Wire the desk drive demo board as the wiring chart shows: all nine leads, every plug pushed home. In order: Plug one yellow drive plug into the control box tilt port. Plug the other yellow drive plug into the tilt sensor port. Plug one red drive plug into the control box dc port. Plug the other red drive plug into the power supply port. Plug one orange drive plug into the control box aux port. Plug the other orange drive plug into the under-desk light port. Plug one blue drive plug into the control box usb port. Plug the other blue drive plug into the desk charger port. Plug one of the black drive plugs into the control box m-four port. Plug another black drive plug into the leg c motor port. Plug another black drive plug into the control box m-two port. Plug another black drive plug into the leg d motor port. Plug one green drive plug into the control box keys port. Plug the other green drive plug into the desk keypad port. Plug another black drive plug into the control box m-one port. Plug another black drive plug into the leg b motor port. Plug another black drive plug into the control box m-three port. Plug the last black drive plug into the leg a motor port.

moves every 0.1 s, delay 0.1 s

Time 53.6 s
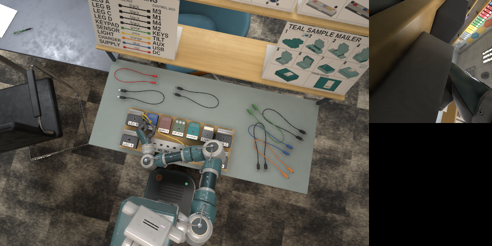C581 R448808297543527586410501544007t514531606i518562608m507545563r490543556l478541551e527772255

R484487468487500506500t502500501i500501500m500499507r500498506l500500504e491503500
R483484466485500508500m500500505r500499505l500499504e490504500
R484481468483500508500t501500500r500498503l501499504
R487476474483500508500r500500502
R490471480484500508500i500499500
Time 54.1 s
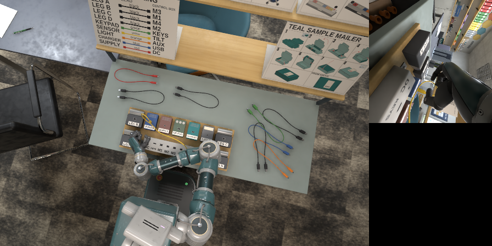C581 R440802282538551577410501544012t517528607i517566608m507544573r490540565l478539558e522774255

R496464489489501505500m500500501l500500501
R506460499495502502500e498485509
R523464510497506500500e512483507
R540474518495512500500e525487501
R550486522493516500500e531494494
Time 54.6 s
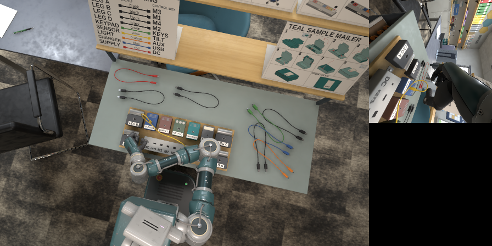C581 R439786277534566567411501545012t517528606i517566608m507544574r490540566l478539560e522770258

R552494523492519500500e532496492
R553498524491521501500
R552499524490522502500
R553500524490522503500
R553499524491522503500
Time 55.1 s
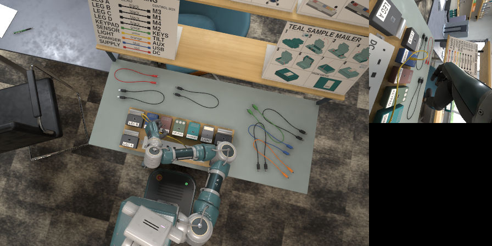C581 R469781289552576539432509573012t517528606i517566608m507544574r490540566l478539560e538768253

R552499524493520503500
R550499522494517503500
R543499519495513503500
R534499515497509502500
R518500508
